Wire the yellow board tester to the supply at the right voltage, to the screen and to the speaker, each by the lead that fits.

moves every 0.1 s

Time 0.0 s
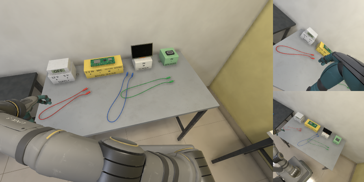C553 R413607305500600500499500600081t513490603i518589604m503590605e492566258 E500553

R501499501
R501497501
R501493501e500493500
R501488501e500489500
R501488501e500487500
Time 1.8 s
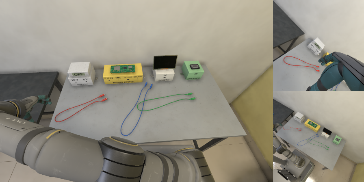C553 R410606308500600500498500600081t513490603i518589604m503590605e490565262 E500553

B533510528
B518506515
hold
hold
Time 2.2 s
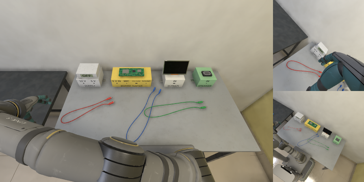C553 R413607306500600500501500600081t513490603i518589604m503590605e491565258 E500553

hold
hold
hold
E501502
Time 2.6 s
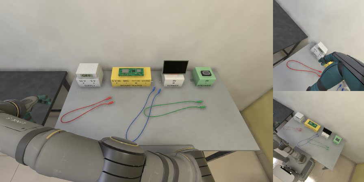C553 R408608306500600500499500600081t513490603i518589604m503590605e487566259 E500553

E502505
E502507
hold
hold
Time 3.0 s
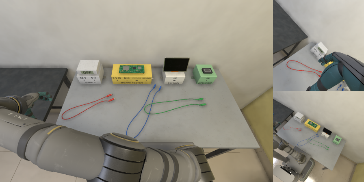C554 R408607306500600500500500600081t513490603i518589604m503590605e487566259 E500554

hold
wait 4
R503503499501504500500t500504501i500496501m500496500
R505507498503509501500t500510501i500490501m500490500
R510513499505515501500t500511501i500488501m500488500
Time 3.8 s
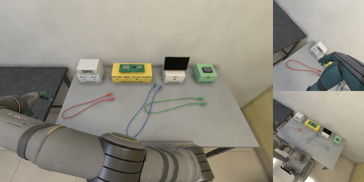C554 R409608306500600501504499600078t513494604i518584605m503585605e487566258 E500554

R516517502506520502500t500513500i500488500m500488500
R525521508507523502500t500511500i500489500m500488500
R532523513507524502500t500511500i500489500m500488500
R540524519507524501500t500513500i500489500m500488500
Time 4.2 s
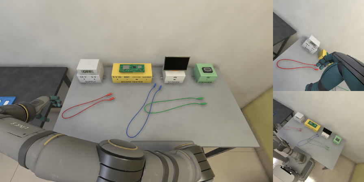C554 R415614308499600508526492596049t513508605i518569606m503570605e487567255 E500554

R546525525507524501500t500512500i500488500m500488500
R552525530508524501500t500510500i500494500m500495500
R556526533508524501500t500503500i500495500m500495500
R558525535507523502500t500499500m500499500
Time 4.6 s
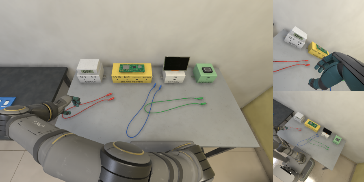C554 R430622316501599516550485585027t513520605i518559606m503560605e489564254 E500554

R559524537507522502500t501508498i500492498m500495499
R559524538506520501500t500502500i500499500m500498500
R558524538506520501500m500499500
R558523539506519501500
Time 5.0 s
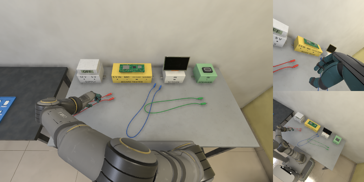C554 R448630328503597523568481570021t513522604i518556605m504557605e491562255 E500554

R559523540506519501500
R559523540506519501500
R559522540506519501500
R558522540506519501500
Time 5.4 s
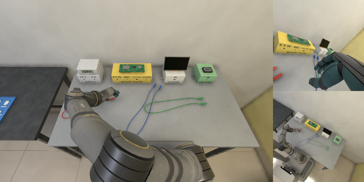C554 R466637341508596528582478553023t513521605i518556606m504557605e489564259 E500554

R557523540506519501500
R557523540506519502500
R557523540506519502500
R558524540506519502500
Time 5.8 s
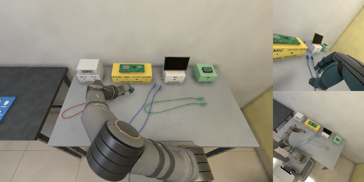C554 R484645353512594532591477534023t513521605i518556606m504557605e485568266 E500554

R557525540506520501500
R556526540506521501500
R555526539507522501500
R554527538507522502500
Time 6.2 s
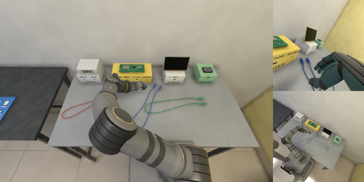C554 R501653366519592535597476511023t513521605i518556606m504557605e481576278 E500554

R551527536508523502500
R546527533507523502500
R539527529508524502500
R532527523508524502500
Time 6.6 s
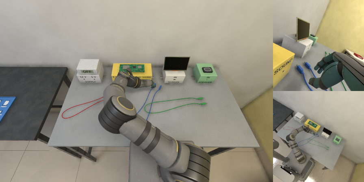C554 R516661377526589536596478484023t513521605i518556606m504557605e482587293 E500554

R525525518507523502500
R516521512506520502500
R509516507505516501500
R504511503503510501500
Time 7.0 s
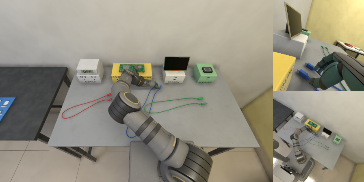C554 R523668381533587536590482461023t513521605i518556606m504557605e486597303 E500554

hold
hold
R501500500
hold
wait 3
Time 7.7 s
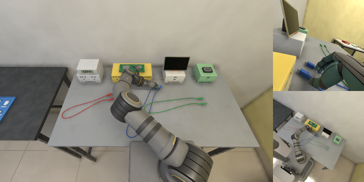C554 R523670382534587535588483457023t513521605i518556606m504557605e487599305 E500554

R502499500
hold
hold
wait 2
R504497507500501500500
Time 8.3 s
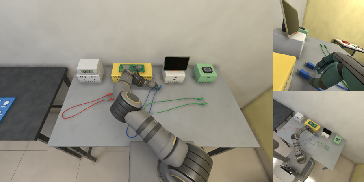C554 R523669382534587535589483457023t513521605i518556606m504557605e487599304 E500554

R507497514
R509504518500502500500
R509512517
R506515512
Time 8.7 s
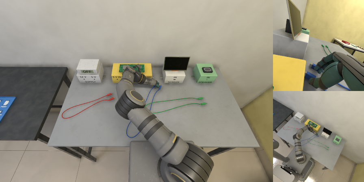C554 R525671387535587535588482455023t513521605i518556606m504557605e490602309 E500554

R504514507
hold
hold
R501502500
hold
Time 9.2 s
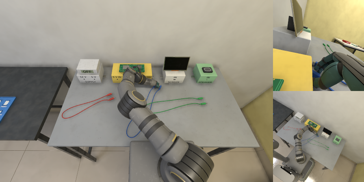C554 R526673388535587535588483455022t513522605i518556606m504557605e491605311 E500554

hold
Rt499505500i500494500m500495500
hold
R502502500500501500500i500493500m500495500
Rt499505500i500493500m500495500
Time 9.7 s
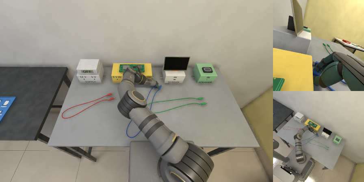C554 R526674388535587535588483455012t514526605i518550606m504552605e491605311 E500554

Rt499505500i500493500m500495500
R501501500500500500500t499505500i500493499m500495500
Rt499500500i500497499m500494500
Rm500494500
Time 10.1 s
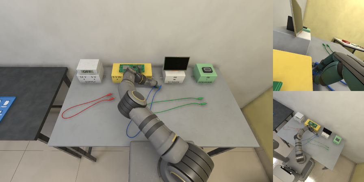C554 R526673388536587535587482455007t513527605i518546606m504548606e491605311 E500554

Rm500494499
Rt501508498i499495499m500498499
Rt502516495i499491497m500496497
Rt502522492i499486494m500494496
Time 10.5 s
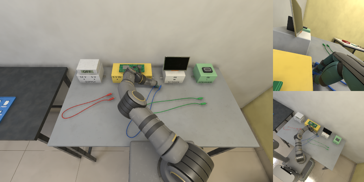C554 R526673388536587535587482455005t513529605i518545606m504548606e491605311 E500554

R500500500t502521492i499485493m500492496
R500496500
R500489500t503521492i496487494
R501481500t503519493i495491496m501493497
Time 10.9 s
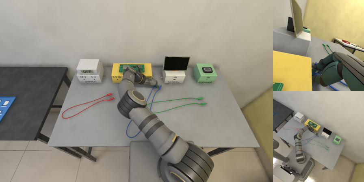C554 R526672388535587535587483455004t511529605i520543605m503547605e491604310 E500554

R501478500501499503500t504516495i495492497m501494498
R501481499502498507500
R500485498503497513500i498490496
R498487496504496518500i499488495
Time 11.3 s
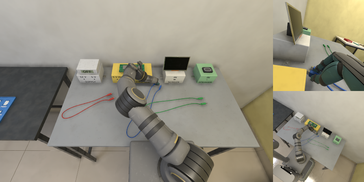C554 R526666388527589537590491456004t513529605i517546606m504547606e491597308 E500554

R495488493505495522500
R492488491506494524500
R489489488506494525500
R487490486506494525500t503518494i500487495
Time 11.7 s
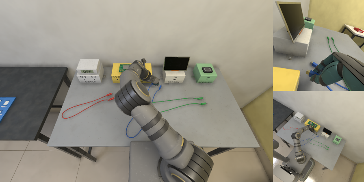C554 R522663385501590544591517462004t513529605i516545606m504546605e492583303 E500554

R485491484506494526500t503520492i500486494m500495497
R483492482506494526500t503521491i500485493
R481493481506494526500
R480495480506494525500
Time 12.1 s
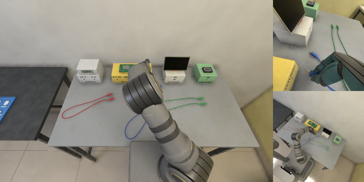C554 R516660380474583549585544470004t512530605i516546606m504546605e499569298 E500554

R480496480505494525500t503520492
R479498480505494525500
R480499480506494526500
R480500481506494526500
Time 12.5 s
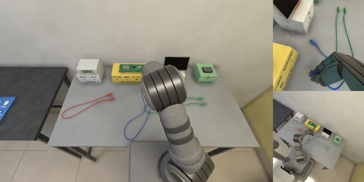C554 R508660373449569551571567479004t512530605i516546606m504546605e510559294 E500554

R481500482506494526500
R483501483506493525500
R485502485506493525500
R488503487506494525500
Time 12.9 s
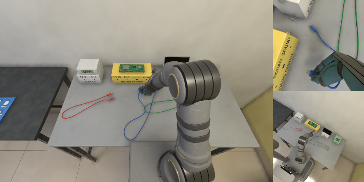C554 R501660368429550551551585488004t512530605i516546606m504546605e525555295 E500554

R490503490506494525500
R493504493507494526500
R496503497507494524500e559520517
R498503500506496521500
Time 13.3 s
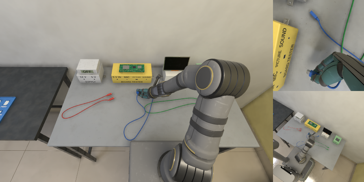C554 R499661365417526548528596496004t512530605i516546606m504546605e544558300 E500554

R500501502505497516500
Rt502517494i501486494m500496498
Rt502514495i501487495m500497499
Ri500488495
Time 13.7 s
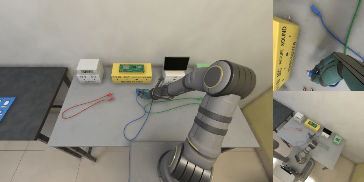C554 R498661366413516547518598500004t512529605i519545606m504547606e552562303 E500554

Rt502515495i498490496
R500500500m500495498
hold
hold
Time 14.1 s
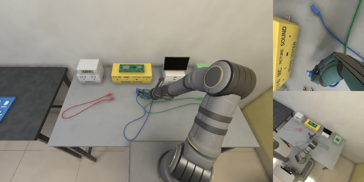C554 R498661366413516547517598500004t512529605i519545606m504547606e552563303 E500554

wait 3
R500501500
hold
hold
Rt504515495
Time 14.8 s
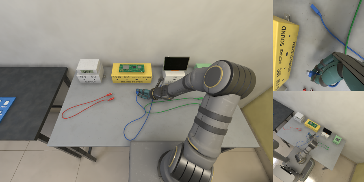C554 R498662366413516547517598500004t512529605i519545606m504547606e552563303 E500554

hold
hold
hold
R500503510498500503500
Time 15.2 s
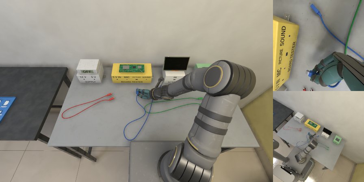C554 R498662366413516547517598500004t513529605i519545606m504547606e552563303 E500554

R499507522496500505500
R499511533494500508500
R498513539493499509500
R499513542492499509500t503517494i498488495
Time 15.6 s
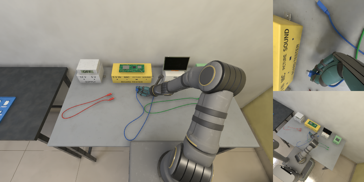C554 R498664374412511546510599495004t513529605i519545606m504547606e552569309 E500554

R499511541493500508500t504519493i498487494m500495497
R500508532494500506500t504521492i497486494m500494497
R500504521
hold
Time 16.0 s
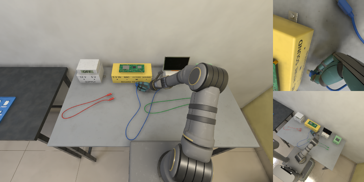C554 R497667385411508545503599488003t513530605i513546606m503545605e549576315 E500554

Rt503518494m500498499
Rt502515495i503486494m500499500
hold
hold
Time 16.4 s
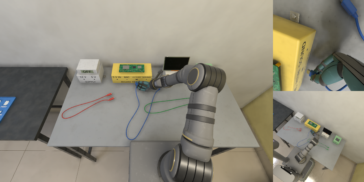C554 R497667386411508545502599487004t513529605i516546606m503546605e549577316 E500554

R501500500i501487495
hold
hold
hold
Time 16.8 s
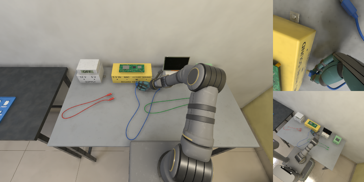C554 R497667386411508545502599488004t513529605i519545606m503547606e549577316 E500554

Rt502515495i498489496m500496498
R500500501501500500500
R500501505503500499500
R500501509504500499500
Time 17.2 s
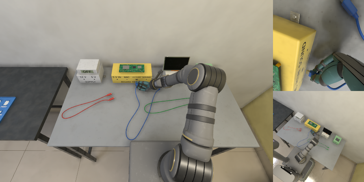C554 R497667386411508545503599489004t513529605i518546606m503547606e549577316 E500554

R500501510504500499500
R500501508
R500500506
R500500505i499488495
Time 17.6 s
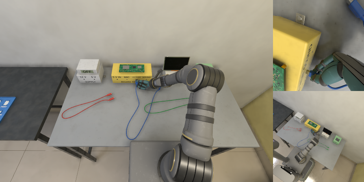C554 R497668389411507545504600492004t513529605i518545606m503547606e549579317 E500554

hold
hold
R500499502t503517494i498488495
Rt503519493i497486494m501495498
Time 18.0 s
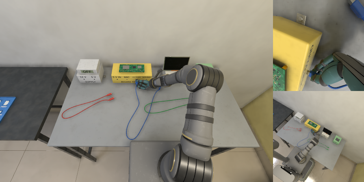C554 R497668389411507545504600492004t512529605i519545606m503547606e549579318 E500554

Rt503520492i497485493m501494497
hold
Rt504518493i500486493
Rt504520492i497486493
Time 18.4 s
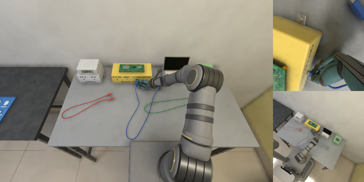C554 R497668389411507545504600492004t512529605i520544606m504547605e549579318 E500554

Rt505525489i496483492m500492497
R500499503t507536480i497475486m501488494
R500498504500501500500t507537478i498473484
R499498506500502500500t507538478i496472484m500487493
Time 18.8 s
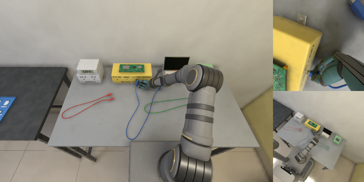C554 R497668390411507546504600492003t512531604i518545606m506547606e548579318 E500554

R499498507m498486493
R499498508501502500500
R499498509
R499497510t509536478i497471483m497485492
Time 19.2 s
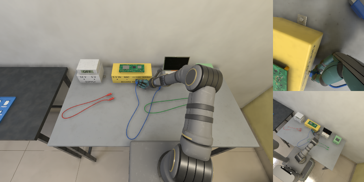C554 R497668391412507547504600492002t511531604i518545606m508547606e548580318 E500554

R499497511
Rt508537477i497472484m497486492
hold
hold
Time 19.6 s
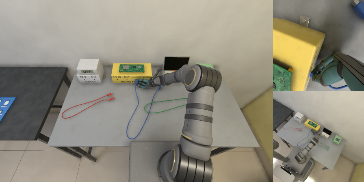C554 R497668392412507547504600492002t509532604i518546606m501547606e548580318 E500554

hold
hold
R499499503i498472483m504485491
R499499501500499500500
R500499500
